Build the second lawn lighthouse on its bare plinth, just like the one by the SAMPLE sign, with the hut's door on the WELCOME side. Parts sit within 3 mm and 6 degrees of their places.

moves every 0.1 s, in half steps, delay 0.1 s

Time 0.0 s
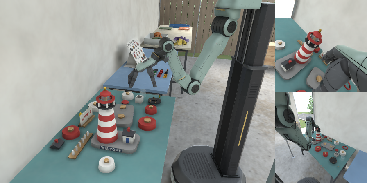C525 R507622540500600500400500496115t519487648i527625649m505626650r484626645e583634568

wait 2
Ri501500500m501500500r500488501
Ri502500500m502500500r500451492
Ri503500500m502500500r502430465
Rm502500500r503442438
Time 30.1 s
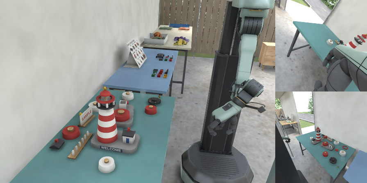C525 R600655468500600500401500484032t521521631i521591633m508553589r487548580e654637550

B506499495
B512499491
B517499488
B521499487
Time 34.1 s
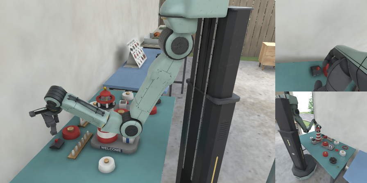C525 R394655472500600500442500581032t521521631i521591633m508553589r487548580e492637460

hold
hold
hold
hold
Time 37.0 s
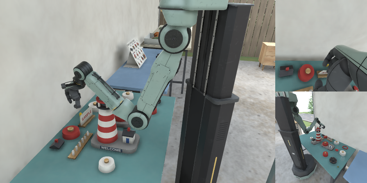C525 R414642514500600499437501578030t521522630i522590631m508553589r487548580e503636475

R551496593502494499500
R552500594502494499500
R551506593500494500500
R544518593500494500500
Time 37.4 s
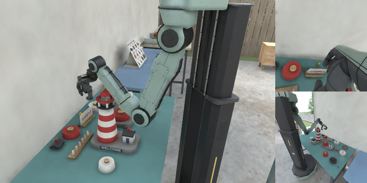C525 R425641535500600500433500574030t521522630i522590631m508553589r487548580e508636481

R534528597
R521536597503504500500
R509542599503508500500
R500544597502510499500
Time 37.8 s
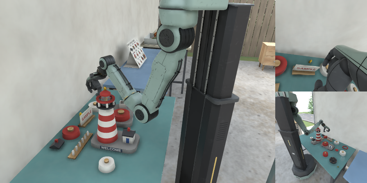C525 R433647557500600499432500573030t521522630i522590631m508553589r487548580e510635488

R493544597502512499500
R487544597503514500500
R480546595503516500500
R475548591503518500500
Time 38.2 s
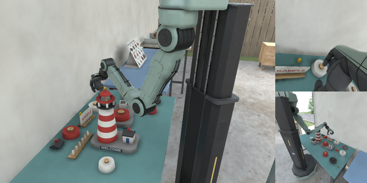C525 R433655576501600499437501578030t521522630i522590631m508553589r487548580e507631498

R472550588503518503500
R473552580504516502500
R474552571503516500500
R476552559503514500500
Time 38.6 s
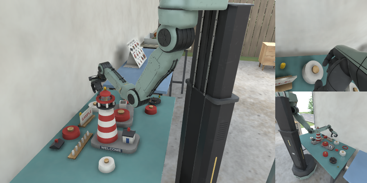C525 R427668598500600499448501586030t521522630i522590631m508553589r487548580e500624509

R479554546504512502500
R481558537504510502500
R483558527503508500500
R490558516
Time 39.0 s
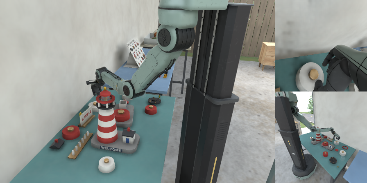C525 R423680610500600499456501590030t521522630i522590631m508553589r487548580e494617518

R492542506
hold
hold
R497500497
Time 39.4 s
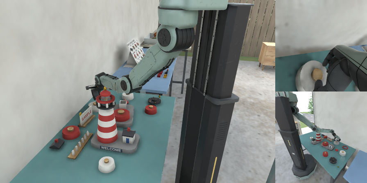C525 R422689612500600500458501591030t521522630i522590631m508553589r487548580e491612521

hold
hold
R499512498
R499530498501502502500
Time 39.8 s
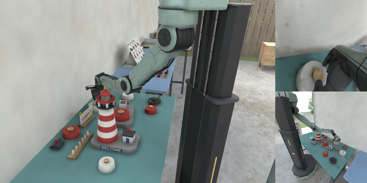C525 R422689612500600500458500591030t521522630i522590631m508553589r487548580e491612521

R499532498t501503499i501496499
R500520500t501504499i501495499
R500508500
Rt500503500i500496501
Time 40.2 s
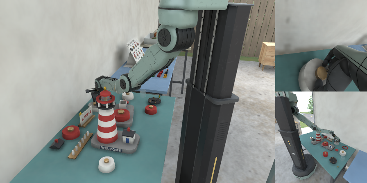C525 R422695612500600501459499591026t522525629i522587630m508553589r487548580e489611522

Rt500504500i500496501
Rt500502500i500496501
Rt500499499i501495500
Rt500503499i500497499r500500499
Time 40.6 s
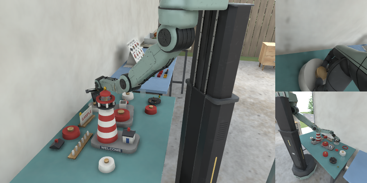C525 R422695612499600501459499591022t522526629i523582630m508553589r487548580e489611522

Rt501510497i502491496m500500497r500500497
Rt501517495i502487494m500500496r500500496
Rt501517495i502486494r500500496
Rt502518495i503484494m500500496r500500496
Rm500500496r500500497
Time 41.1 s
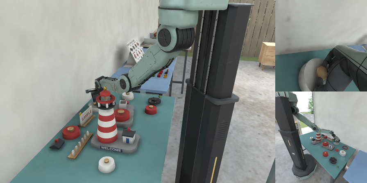C525 R422695612499600501459499591020t522528628i523581629m508553586r487548576e489611522

Rm500500496r500501497
Rm500500496r500501497
hold
Rm500500497r500501497
